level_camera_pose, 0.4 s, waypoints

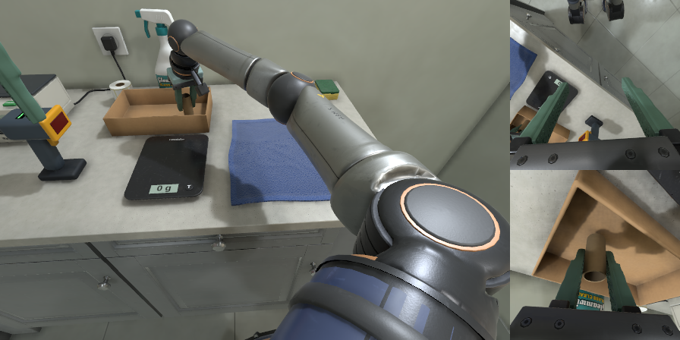R -206 370 644, -24 90 36, -84 0 -54, 28. L -215 101 140, 0 100 0, -66 0 -75, 80. Camera 1320, 0 71 71, 100 0 0
R449592411476590536416500446028 L446525285500600500434500425080

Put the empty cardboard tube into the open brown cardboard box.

R449597411476590536416500446026
